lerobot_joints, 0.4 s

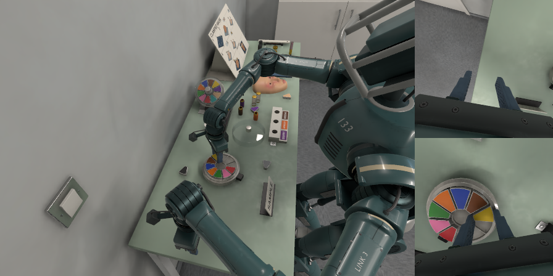R joints 93 12 -105 79 -84 77 -151, 495 -11 841, 1 0 -100, 61 -79 0, 37. L joints 100 67 -88 98 -85 100 -148, 450 369 970, 0 0 -100, 0 -100 0, 47. Torso joints 326. Base. Camera 305 584 1620, 24 -64 -73, -96 -26 -9
{"right_j1.pos": 93.5, "right_j2.pos": 11.6, "right_j3.pos": -104.5, "right_j4.pos": 79.2, "right_j5.pos": -84.4, "right_j6.pos": 76.7, "right_j7.pos": -151.2, "right_grip.pos": 34, "left_j1.pos": 99.6, "left_j2.pos": 66.6, "left_j3.pos": -88.2, "left_j4.pos": 97.8, "left_j5.pos": -84.8, "left_j6.pos": 100.2, "left_j7.pos": -148.3, "left_grip.pos": 43, "t1.pos": 325.8, "forward.pos": 0.0, "left.pos": 0.0, "turn_left.pos": 0.0}

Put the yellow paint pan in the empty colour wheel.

{"right_j1.pos": 93.5, "right_j2.pos": 11.7, "right_j3.pos": -104.6, "right_j4.pos": 79.4, "right_j5.pos": -84.4, "right_j6.pos": 76.7, "right_j7.pos": -151.0, "right_grip.pos": 44, "left_j1.pos": 99.6, "left_j2.pos": 66.6, "left_j3.pos": -88.2, "left_j4.pos": 97.8, "left_j5.pos": -84.8, "left_j6.pos": 100.2, "left_j7.pos": -148.4, "left_grip.pos": 43, "t1.pos": 325.8, "forward.pos": 0.0, "left.pos": 0.0, "turn_left.pos": 0.0}
